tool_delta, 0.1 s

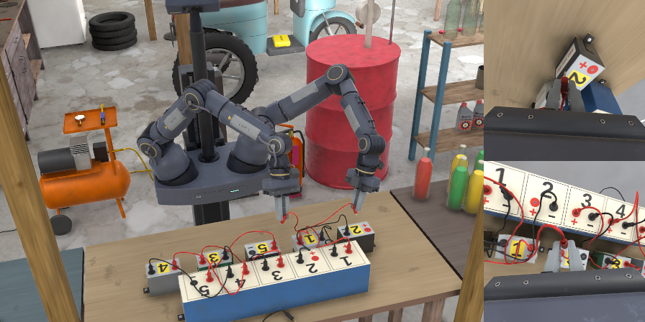R 72 1046 1352, 1 91 -42, -85 -21 -48, 11. L 333 1136 1503, -22 94 -26, 63 -6 -78, 11. Base. Camera 1282, -3 53 85, 100 5 0

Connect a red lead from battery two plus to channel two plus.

R542475521501513514489 L498528493500486496489 B500500500
